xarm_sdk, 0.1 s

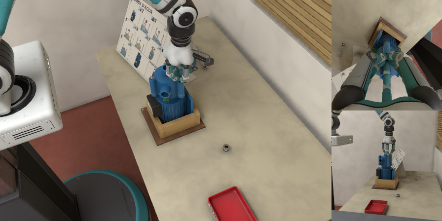R 549 5 283, -3 6 -100, -93 35 5, 6, tips 0 -12 146, 11 -5 147, 8 8 146, -6 9 146, -11 -4 146. Base. Camera 305 -639 973, 17 60 -78, 93 -36 -8
arm.set_servo_cartesian([549.3, 4.6, 283.2, 176.9, 2.8, -110.8])
arm.set_gripper_position(33)
arm.move_thumb(0.0, -11.5, 146.0)
arm.move_index(10.5, -4.6, 146.5)
arm.move_middle(7.6, 7.8, 145.9)
arm.move_ring(-6.1, 9.0, 146.0)
arm.move_little(-10.9, -3.9, 146.3)
base.move(0.0, 0.0, 0.0)

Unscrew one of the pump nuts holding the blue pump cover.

arm.set_servo_cartesian([548.9, 5.1, 284.1, 176.1, 1.2, -133.5])
arm.set_gripper_position(0)
arm.move_thumb(0.0, -10.3, 146.1)
arm.move_index(8.3, -2.6, 144.6)
arm.move_middle(6.4, 6.1, 144.6)
arm.move_ring(-4.6, 8.0, 145.0)
arm.move_little(-9.2, -3.0, 145.4)
base.move(0.0, -0.1, 0.0)
